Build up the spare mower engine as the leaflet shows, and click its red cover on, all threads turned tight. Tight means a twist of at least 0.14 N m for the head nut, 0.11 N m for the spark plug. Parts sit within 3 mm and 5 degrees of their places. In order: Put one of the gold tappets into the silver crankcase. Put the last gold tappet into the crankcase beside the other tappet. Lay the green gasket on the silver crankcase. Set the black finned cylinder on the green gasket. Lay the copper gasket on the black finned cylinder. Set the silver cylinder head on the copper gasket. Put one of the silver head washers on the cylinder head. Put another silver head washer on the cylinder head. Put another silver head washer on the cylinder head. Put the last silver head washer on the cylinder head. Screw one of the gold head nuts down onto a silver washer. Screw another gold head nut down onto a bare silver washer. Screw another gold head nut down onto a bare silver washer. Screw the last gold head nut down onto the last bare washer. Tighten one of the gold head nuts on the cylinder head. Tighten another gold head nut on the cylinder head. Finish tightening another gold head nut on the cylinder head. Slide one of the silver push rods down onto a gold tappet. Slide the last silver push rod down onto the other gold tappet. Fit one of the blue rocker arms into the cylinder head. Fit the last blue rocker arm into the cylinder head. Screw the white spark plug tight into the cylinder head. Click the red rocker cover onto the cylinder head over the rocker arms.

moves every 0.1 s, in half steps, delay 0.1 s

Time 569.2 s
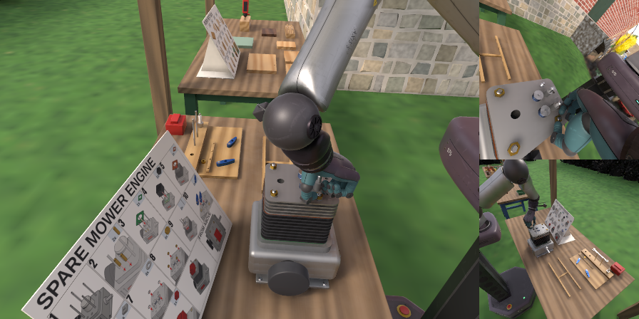C536 R541602368500600501584499554006t517532606i518563608m506543574r490540566l479539559e557495405

hold
Rt500505500i500495500
hold
Ri500495500
Rt501497500i501495500
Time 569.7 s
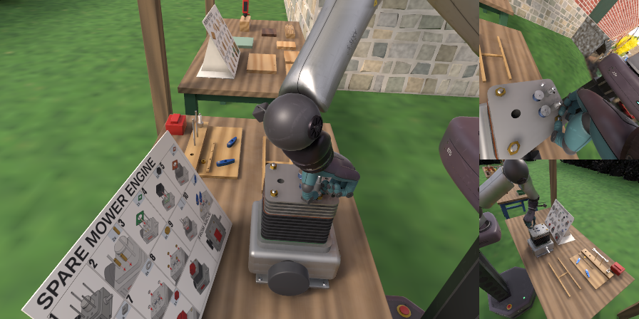C536 R541602368500600501584499554001t517535607i518559608m506543574r490540566l479539559e557495405

Rt501505496i501492496m500500499r500500499l500500499
Rt502514491i503485490m500500497r500500497l501500497
R500500500499504502500t503521486i505480484
R500500500499526502500m500500497r500500497
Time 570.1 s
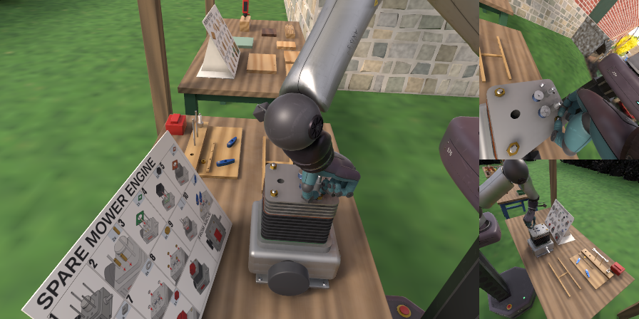C536 R541601368500600501584499554001t518534606i519558609m506543572r490540564l479539557e557495405

R500500500500550500500t502522486i504478484m500500497r500500497l501500498
R500500500500568500500m500500497l500500498
R498500499500570500500m500500497r500500497l500500498e514512532
R501500498500554500500t505522485m500500497r500500497l500500498
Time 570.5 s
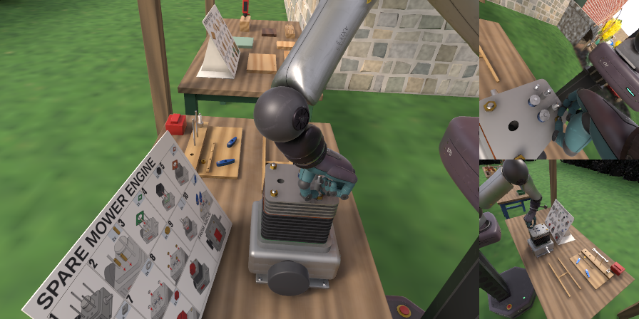C536 R541601368500600501595500532001t515535606i519558609m506544569r490540561l479539555e559495407

hold
Rm500500497r500501497l500501498
hold
hold
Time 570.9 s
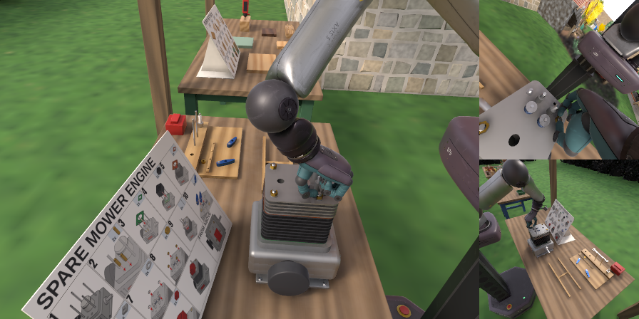C536 R541601368501600501599499514001t514535607i519558609m506544565r490541558l479540552e560496411

Rm500501498r500501499l500501499
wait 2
Rt504512494i502488493
Rt499500500i500499500m500499501
Rt499498500i499502500
Rt499495500i499505500
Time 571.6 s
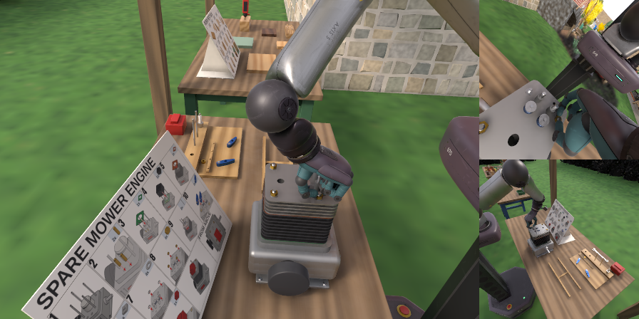C536 R541601368501600501599499514001t515535607i521558609m506544563r490542556l478541551e560496411

Ri499504500
Rt501498500i499504500m500500502r500499502l500499502
Rt502501500i499501499m500500506r500500504l500499503
Rt502501500i499500499m500500506r500499503
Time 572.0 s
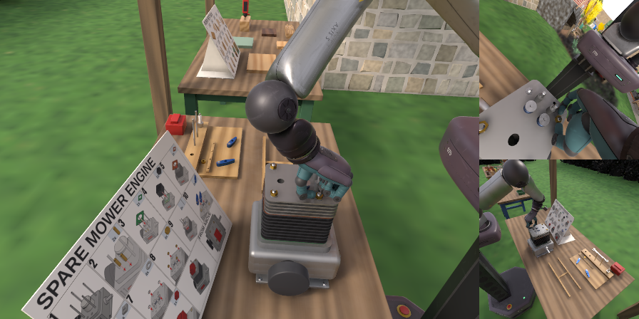C536 R541602368501600501599499514007t514530607i519563609m506544564r490541557l478541552e560496411

Rt502501500m500500506r500499506l501499505
Rm500500505
Rl501499504
Rt501500500r500500502l500500502
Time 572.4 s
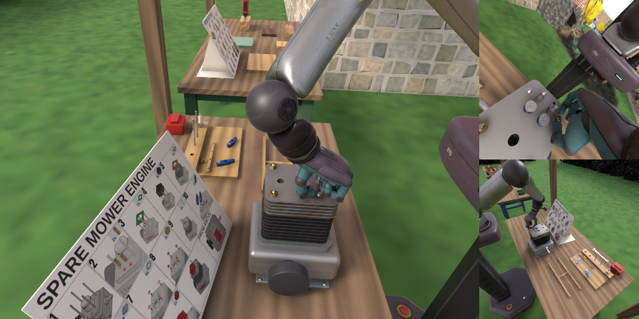C536 R541602368501600501599499514006t517532607i518563608m506543572r491540563l479539557e560496411

Rr500500502l500500502
hold
R502500501500494500500
R502500501500464500500
R503500500500434500500
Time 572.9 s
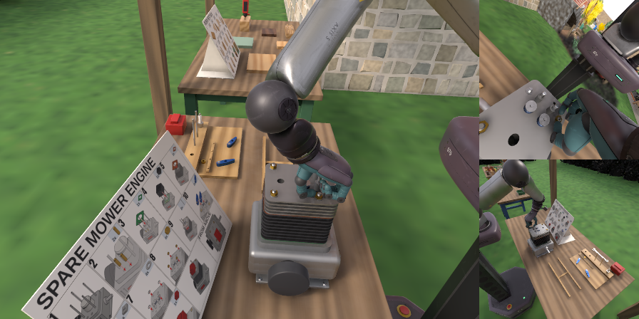C536 R541602368500600501599499514006t517532607i518563608m506543574r491540566l479539560e560496411

R503498500500436500500
R503498500500458500500
hold
hold
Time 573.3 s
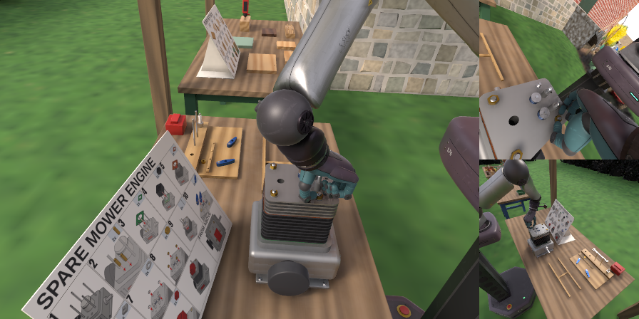C536 R541602368500600500590499544006t518532607i518563608m506543574r491540566l479539560e558496407

hold
hold
Rt500505500i500494500
hold
Ri501494500
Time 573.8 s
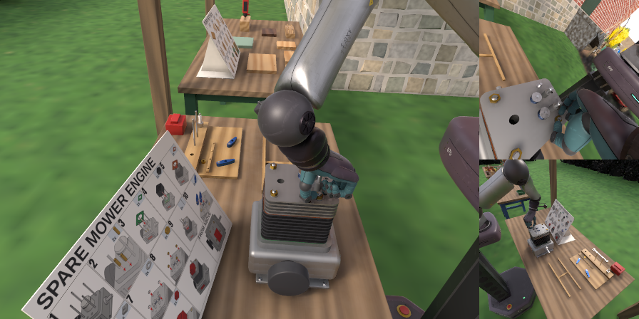C536 R541602368501600500589499545005t518532607i518562608m506543574r491540566l479539560e558495407

Rt500498499i500499499
Rt500502498i501495497r500500499l500500499
Rm500500499r500501498l500500498
R500500500499510502500m500500498
R500500500499530502500t501504498i501494497r499501498l500501498
R500500500500548500500t501505498i501493497m500500498
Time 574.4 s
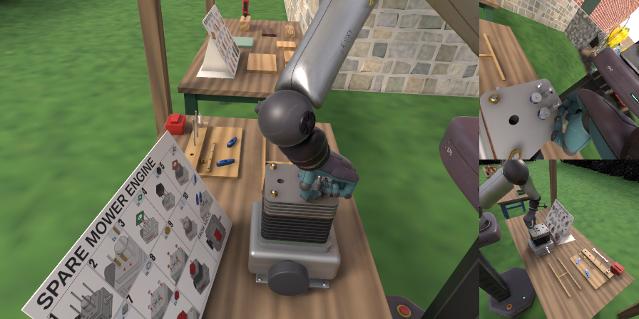C536 R541602368501600500589499545001t517534606i518558608m506543573r491540565l479539558e558495407

R500500500500554500500m500500498r500500498
R498500499500546500500t501506497i501492496l501500499
R500500500500530500500t502507497i502491495m500500498
Rr500500499l500500499
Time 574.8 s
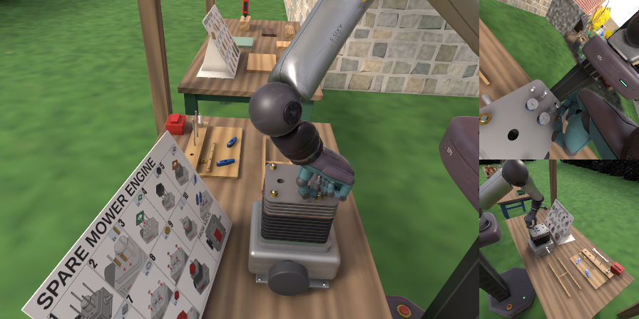C536 R541601368500600500598500520002t516534606i518558609m506543570r490541562l479540557e560496410

Rt503508496i502490494l500500499
hold
Rt503510495i502489493m500500499r500501499
hold
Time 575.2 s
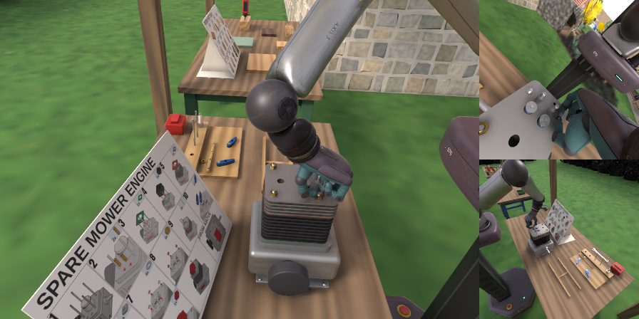C536 R541601368501600500599499514002t516534606i519558609m506543569r490541562l479540556e560496410

Rt503511495i502487493l500500499
hold
Rt503512494i502486492m500501499r500500499
hold
Rt504513493i503485491l500501499
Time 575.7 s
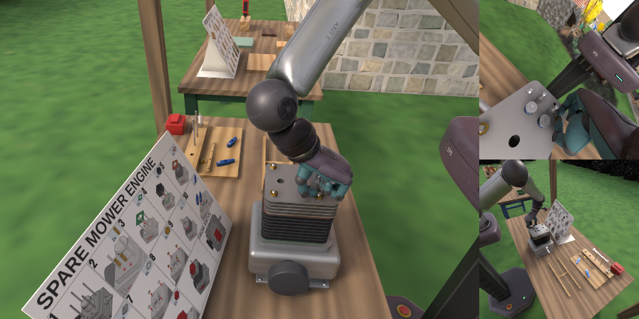C536 R541601368501600500599499514002t516534606i519558609m506544568r490542561l478540555e560496410

hold
Rt504514492i501485490m500500499r499500499
hold
Rt503508496i502492495r500500499
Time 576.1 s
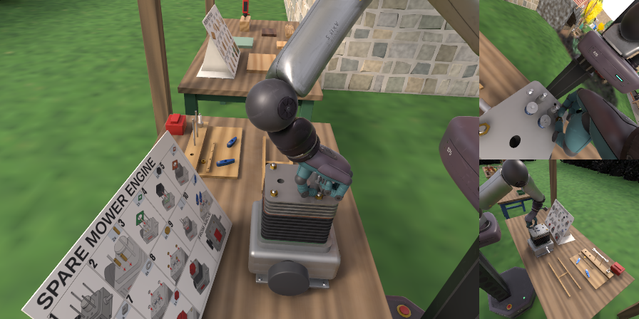C536 R541601368501600500599499514002t515534606i518558609m506544567r490542559l478541554e560496411

R501500496t499500500i500499500m500500501r501500501
Rt500498500i500502500m500500501
Rt500495501i499504500
Rt500497500
Rt500499500
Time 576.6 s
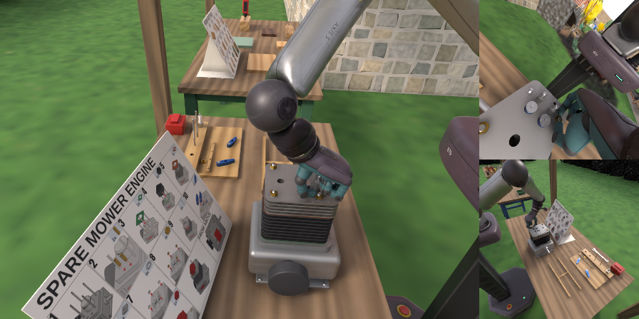C536 R540601368500600500599499514005t515532607i518560609m506544567r491542560l478541554e560496410

Rt501501499i500502499m500500503r500500502l500500502
Ri500501499m500499505r500498503
Rt502501500i500500499m500499505r499499504
Rr499499503l500500502
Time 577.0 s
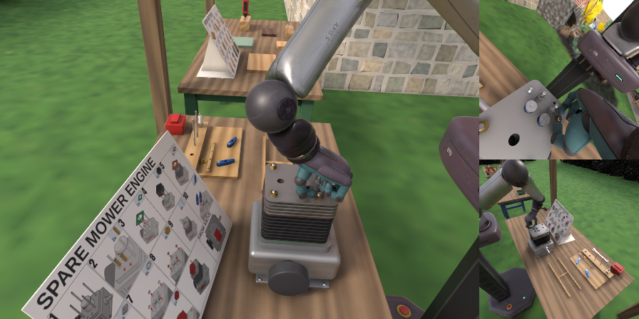C536 R540602368501600500599499514007t516531606i518563608m506543571r491540563l478541555e560496410

Rm500500502
Rr500500502
R503500500500494500500l500500501
R503500500500462500500
R504500501500432500500m500500501
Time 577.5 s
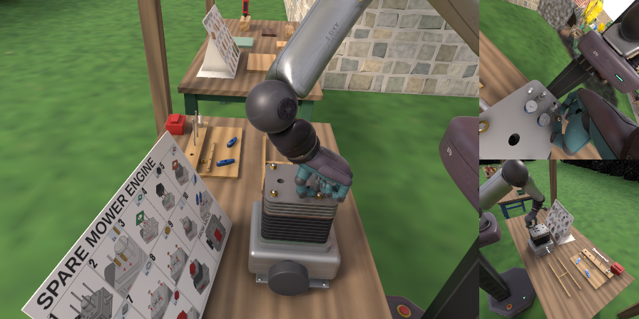C536 R540602368501600500599499514006t517532606i518563608m506543573r490540566l478541557e560496410

R503498500500434500500l500499501
hold
Rl501499501
hold
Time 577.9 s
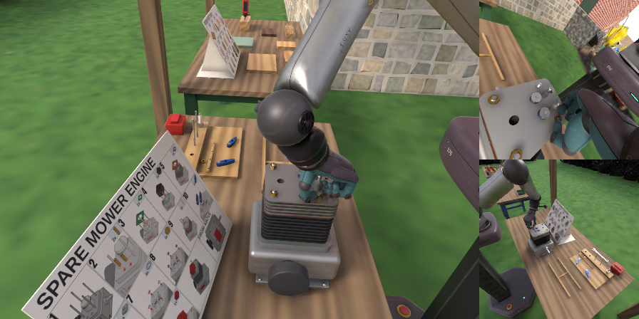C536 R541602368500600500589499545005t517532606i518563608m507543574r490540566l478540558e558495407

R502500501500498500500
Rl500499501
hold
R503498500t500505500i501495500
R504498498
Rt500504500i501495500
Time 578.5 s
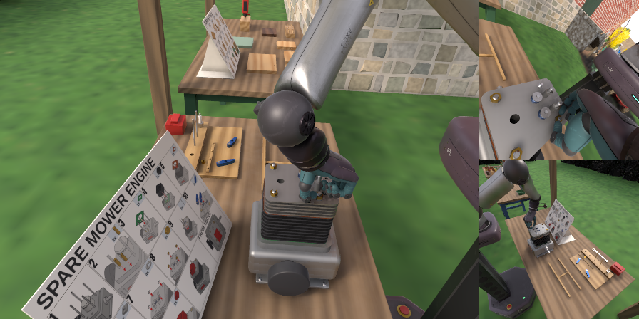C536 R541602368501600500589499546005t517532606i518562608m507543574r490540566l478539560e558495406

Rt500497500i500499500
R503500500500512500500t501506495i501492495m500501499r500500499l501501499
R503500500499532502500t501510493i502489493m500500497r500500497l501500497
R500500500499548502500t501509495i502491494m500500497l501500497
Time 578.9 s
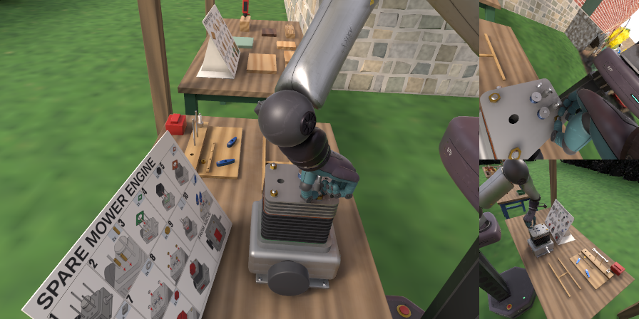C536 R541601367501600500589499545001t518534606i518558608m507543574r490540566l478539560e558495406

R500500500500556500500t501511495i502489494m500500497r500500497l500500497e513510526
R500500500500548500500m500500497r500500497
Rt503512494i502488493m500500497l500501498
Ri503487493m500500497r500501498
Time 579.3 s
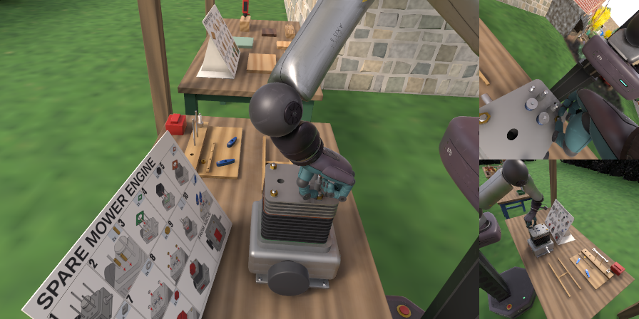C536 R541601368500600500598500520001t516534606i518558608m507543570r490540562l479539556e560496410

Rt504513493i503487492r500501498
Rt503514492i500486491m500501498l500501499
Rt503515492i496487492r500501498
Rt504516491
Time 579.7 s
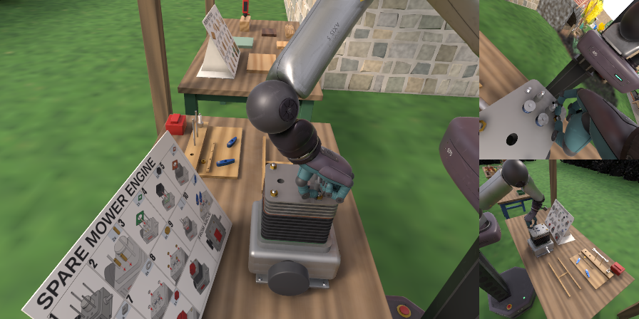C536 R541601367500600500599500514000t516535606i525556607m507544567r490541560l479540554e560496410

Ri500484490l500500499
Rt507517490m500500499
hold
Rt507518489i502483488r500501499
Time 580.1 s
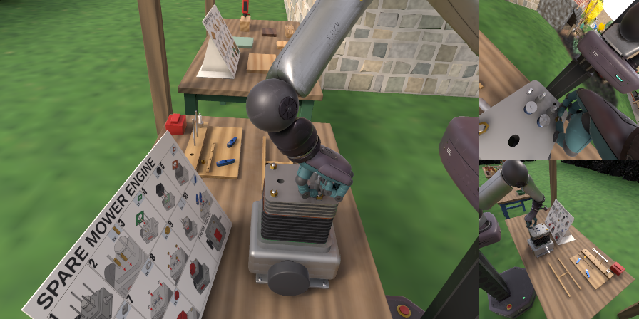C536 R541601368500600500599500514001t514534606i519558609m507544566r490542559l478541553e561496411

hold
Rt507520488i502482487m500500499l501501499
hold
Rt507521487i503481486r499500499
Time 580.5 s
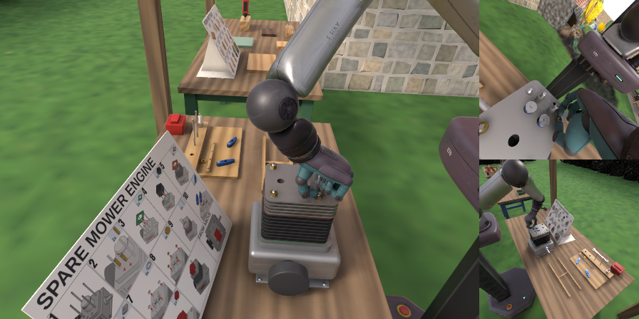C536 R541601368500600500599500514001t515534606i520558609m507544565r490542558l478541553e560496411

Rt504511494i501489494
Rt500499500i500499500m500500501r500500501l500499501
Rt500498500i500502500r501500501
Rt500496500i500504500
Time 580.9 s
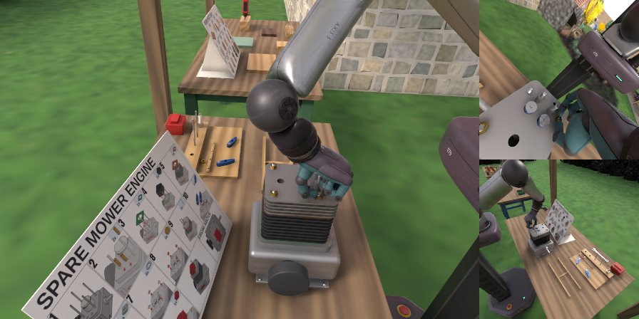C536 R541601368500600500599500514002t515534606i519558609m507544565r490542557l479541552e560496411

hold
Rt500499500i500503500
Rt501501500i499502499m500499504r499499502l500499502
Rt502501500i499501499m500500506l500499504
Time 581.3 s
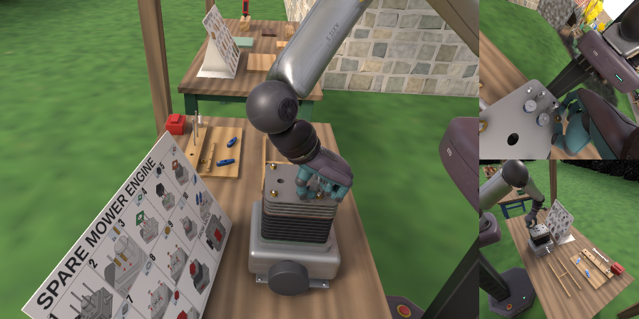C536 R541602367500600500599500514007t515531606i519561609m507544565r491542558l479541553e560496411

Rm500500506r500497504
Rm500500505r500498504l500499504
Rt501500500
Ri500499500r500500502
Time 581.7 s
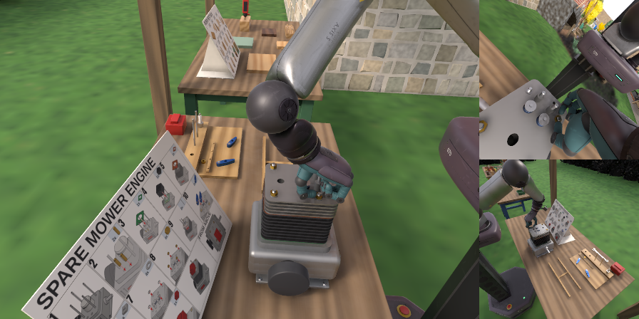C536 R541602367500600500599500514006t517532606i518563608m507544572r490540562l478539557e560496411

R502498501500496500500r500500502l501500501
R503498500500466500500
R503500500500438500500r500501501
R503500500500440500500r500501501
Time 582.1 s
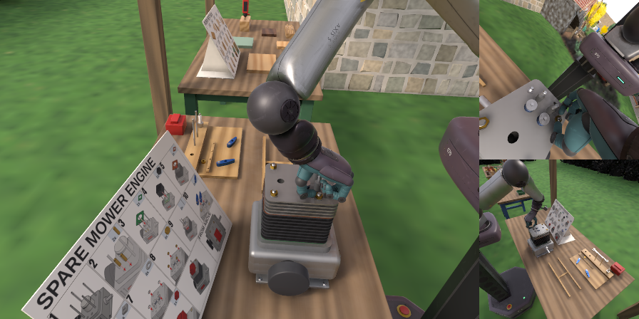C536 R541602368500600500598500518006t517532606i518562608m507544574r490539565l479539559e560496410

hold
R502498501502484501500
hold
hold
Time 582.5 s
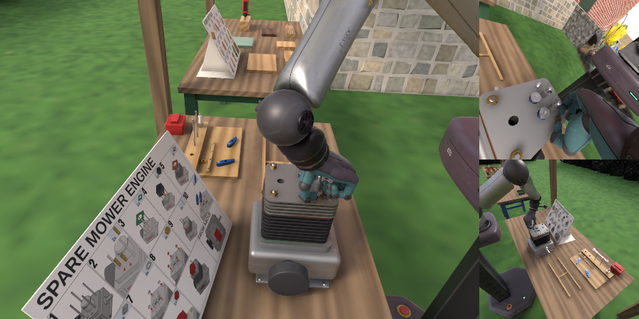C536 R541602367500600500591500542006t517532606i518562608m507544574r490540566l479539559e558496407

hold
Rt500505500i500495500
hold
Ri500495500
Rt500498500i500499500
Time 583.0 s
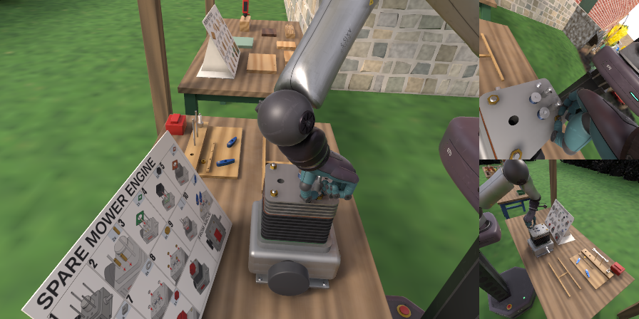C536 R541602367500600501590500543001t517535607i518559608m507544574r490540566l479539559e558495407

Rt501508495i502490494m500500499r500500499l500500499
Rt503517489i504483488m500500497r500500497l500500498
R503500500500510500500t502516491i503485490l501500497
R500500500500528500500t502517490i504483489m500500497r500500497
R500500500500544500500m500500497r500500497l501500497
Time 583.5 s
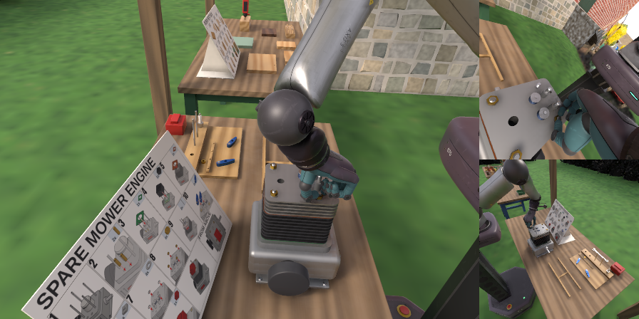C536 R541601367500600501591500541001t518535606i519558608m507544571r490540563l479539557e558495407

R500500500500552500500t502518489i503482488m500500497
R501500498500544500500i504481488m500500497r500500497
Rt505519488i504481487m500500497r499501498l500501499
R501500498500514500500
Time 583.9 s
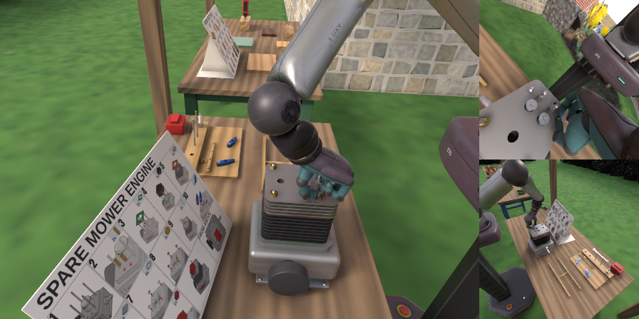C536 R541601368500600501599499517001t515535606i519559609m507544567r491540560l479539555e560496409

Rt506520487i504479486m500501498r500501499l500501499
hold
Rt506521486i504479485r500501498l500501499
Ri504478484m500500499l500501499
Rt507522484l500501499
Rt507523484i505477483r500501499
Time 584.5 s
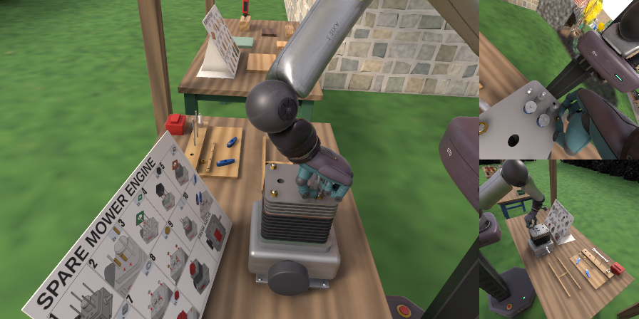C536 R541601368501600501599499514001t515535607i519559609m507545565r490541558l479541553e560496410

hold
hold
Rt504513493i502487492
Rt500499500i501500500
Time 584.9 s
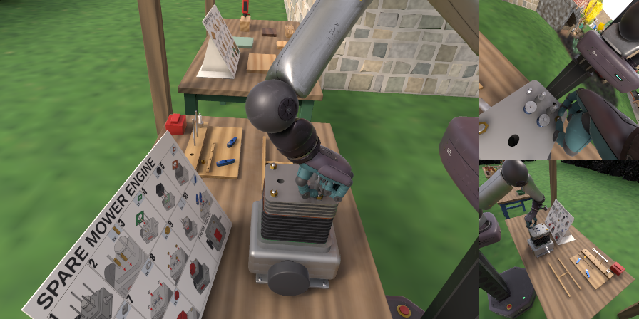C536 R541601368501600501599499514001t515535607i518559609m507544564r490542557l478541552e560496410

Rt500498500i501502500
Rt500496501i501504500
Rt500497500
Ri499503500m500499503r500499502l500500502
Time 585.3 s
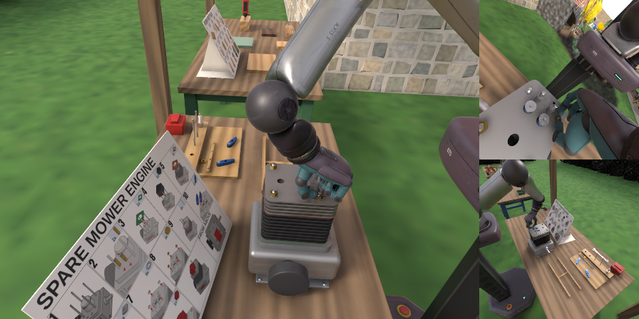C536 R541602367500600501599499513004t515533607i519560609m507544564r490542557l478541552e560496410

Rt502500499i499501499m500499506l500499504
Rt502500500i499500499m500500506r500498506
Rt502500500m500500506l501498503
Rr500499504l501499503
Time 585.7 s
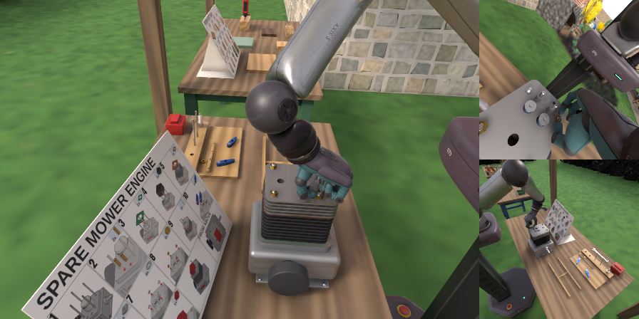C536 R541602367500600501599499513006t516532606i518563608m507543569r490541560l478540556e560496410

Rm499500503
Rr500500502l500500502
hold
Rm500500501r500500502
hold
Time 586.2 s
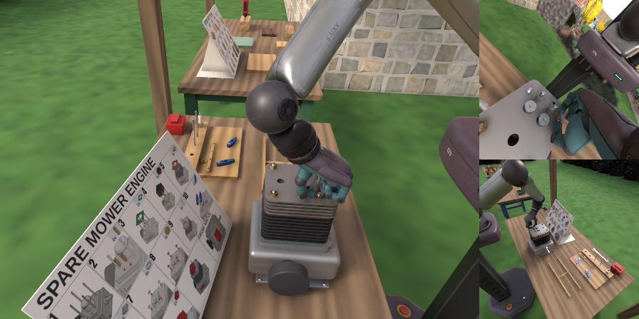C536 R541602367500600501599499513006t517532606i518563608m506543574r490540566l479539559e560496410

R503490500
R503478500
R503456500
R502438501
R502432501
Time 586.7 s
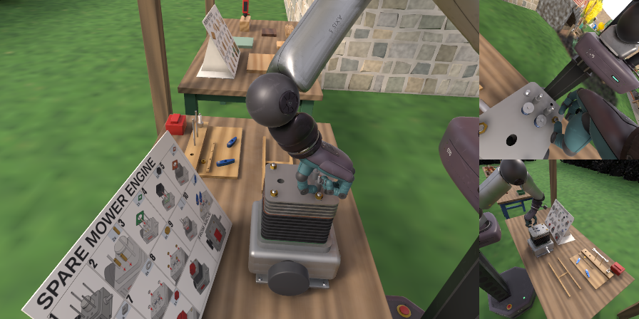C536 R541598367500600501599500513006t517532606i518563608m506543574r490540566l479539559e561494410

R502436501
R503454500e520480502
hold
hold
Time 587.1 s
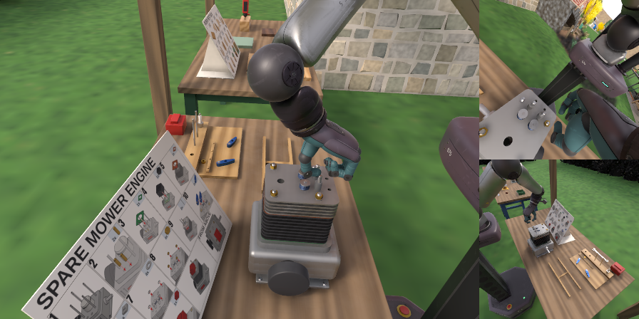C536 R541588367500600501599500513006t517532606i518563608m506543574r490540566l479539559e566488409

hold
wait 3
B500497500
B499490500
B499478500
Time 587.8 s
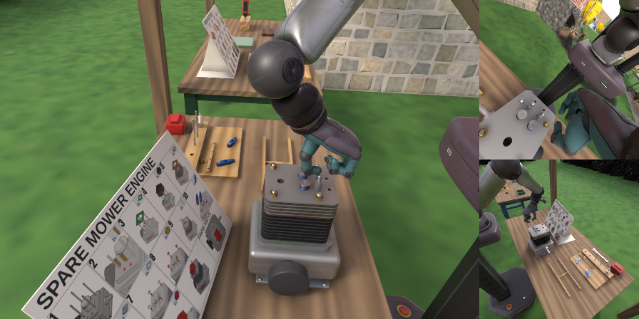C536 R541588367500600501599499513006t517532606i518563608m506543574r490540566l479539559e567488410

B498466500
B498456501
B497448501
B497441500
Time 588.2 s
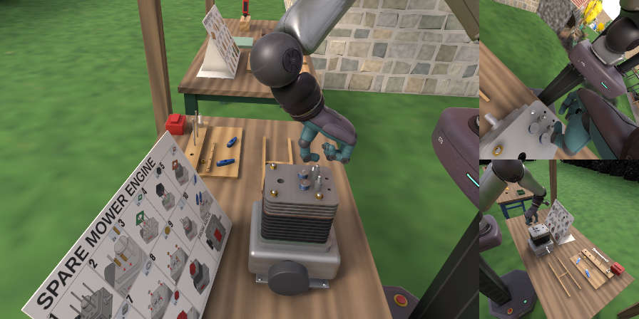C536 R542588380500600501599499513006t517532606i518563608m506543574r490540566l479539559e568488423

B497436500
B497433500
B496432501
B496433501
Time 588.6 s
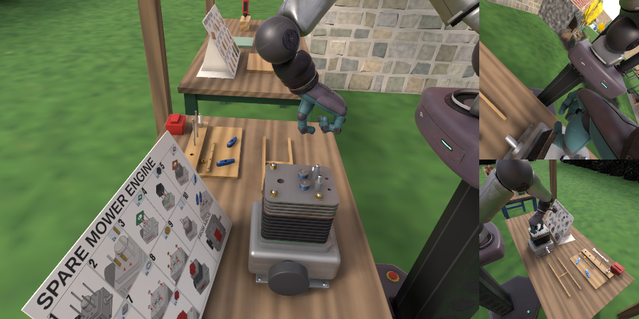C536 R545588406500600501599499513006t517532606i518563608m506543574r490540566l479539559e571488449

B496436501
B497441500
B497448500
B498457500
